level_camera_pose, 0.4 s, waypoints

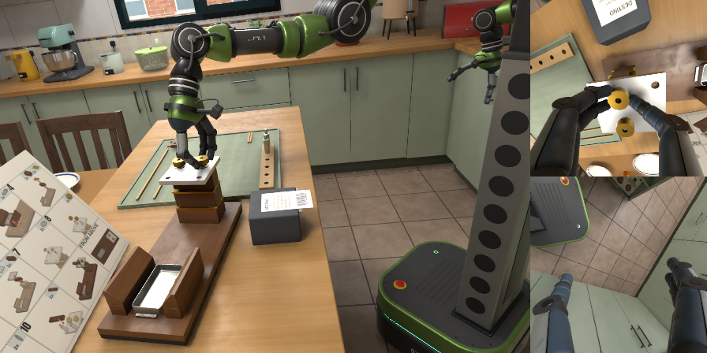R 685 431 1313, -25 91 34, -54 -42 73, 126, tips 0 -75 146, 12 74 147, -12 74 147. L -181 336 745, 7 99 12, -44 14 -89, 20, tips 0 21 145, 12 -17 146, -12 -17 146. Base. Camera 1386, -5 47 88, 99 11 0
R671608578475591534446458573126t500500500i500500500m500500500 L455584436507599512456514411020t500500500i500500500m500500500 B500500500

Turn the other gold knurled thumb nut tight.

L454584436510599507416512447005t500489497i500506498m500506498
